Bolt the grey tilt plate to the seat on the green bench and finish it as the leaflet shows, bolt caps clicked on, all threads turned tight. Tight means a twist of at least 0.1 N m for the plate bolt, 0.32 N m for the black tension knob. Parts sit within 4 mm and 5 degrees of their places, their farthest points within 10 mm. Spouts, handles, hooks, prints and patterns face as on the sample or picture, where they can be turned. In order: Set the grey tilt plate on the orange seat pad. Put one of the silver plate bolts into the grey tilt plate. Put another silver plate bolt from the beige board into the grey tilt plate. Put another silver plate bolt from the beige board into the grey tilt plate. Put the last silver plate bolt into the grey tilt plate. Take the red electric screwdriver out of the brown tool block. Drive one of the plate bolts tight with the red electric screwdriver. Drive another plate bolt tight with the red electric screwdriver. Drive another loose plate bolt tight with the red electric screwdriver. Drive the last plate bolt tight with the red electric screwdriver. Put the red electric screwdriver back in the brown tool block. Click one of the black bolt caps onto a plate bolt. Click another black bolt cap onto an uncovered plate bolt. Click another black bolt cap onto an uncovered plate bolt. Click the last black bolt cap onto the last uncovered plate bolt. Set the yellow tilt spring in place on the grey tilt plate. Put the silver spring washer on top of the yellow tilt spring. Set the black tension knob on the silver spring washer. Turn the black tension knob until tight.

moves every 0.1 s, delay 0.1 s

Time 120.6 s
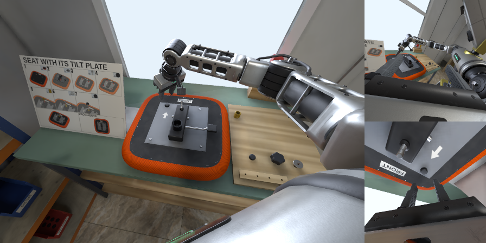C550 R480598369477594526425500434042e558549325 L415525261583507555556483419110e394580196 E479550

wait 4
R499501500
hold
R500501500
hold
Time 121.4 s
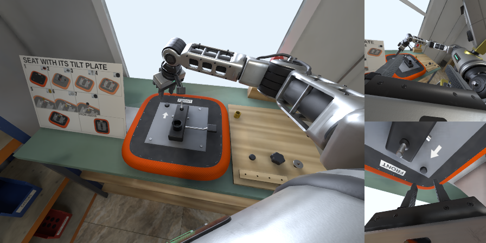C550 R480599369477594526425500434042e558549325 L415525261583507555556483419110e395580196 E479550

hold
B500500499
B500500491
B500500477
R501500500 L501500501 B500500462
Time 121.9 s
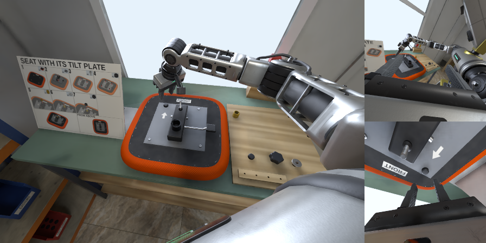C550 R480599369477594526425500434042e557549325 L415525261583507555556483419110e395580195 E479550

B500500449
R501500501 B500500439
R501500500 B500500432
R501500500 B500500430
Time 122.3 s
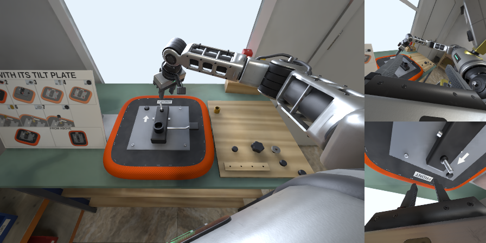C550 R480599369477594526425500434042e555549326 L415525261583507555556482419110e395580193 E479550

B500500433
L500500500 B500500440
B500500450
B500500463
